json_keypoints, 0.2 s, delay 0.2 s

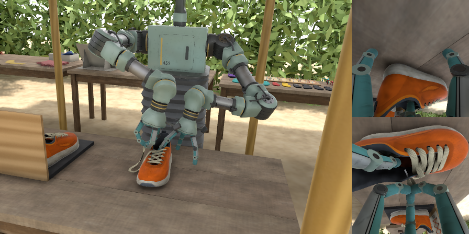R 484 -51 85, 8 -26 -96, 84 -51 20, 0, tips 0 -6 134, 7 4 135, -6 4 134. L 412 64 33, 17 -24 -96, 44 89 -15, 142, tips 0 82 146, 71 -41 146, -72 -41 146. Base. Camera 1448 172 535, -94 -11 -32, -13 99 5
{"right": {"points": [474.6, -19.5, 200.1, 475.3, -46.1, 82.6, 492.0, -56.2, 86.7], "thumb": [0.0, -5.8, 133.8], "index": [6.6, 3.9, 134.6], "middle": [-6.2, 3.9, 134.3]}, "left": {"points": [392.0, 92.9, 148.0, 447.7, 136.0, 21.5, 376.9, -7.9, 45.2], "thumb": [0.0, 81.8, 146.2], "index": [71.3, -41.4, 146.3], "middle": [-72.3, -40.7, 146.3]}, "base": [0.0, 0.0, 0.000]}

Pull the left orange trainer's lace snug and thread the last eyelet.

{"right": {"points": [474.6, -17.2, 198.4, 475.3, -43.7, 81.0, 492.0, -53.8, 85.1], "thumb": [0.0, 2.8, 126.9], "index": [-6.3, -3.2, 124.5], "middle": [5.4, -3.1, 124.4]}, "left": {"points": [392.0, 92.1, 147.9, 447.8, 135.3, 21.5, 377.0, -8.6, 45.0], "thumb": [0.0, 81.8, 146.3], "index": [71.2, -41.5, 146.3], "middle": [-69.6, -42.1, 146.7]}}
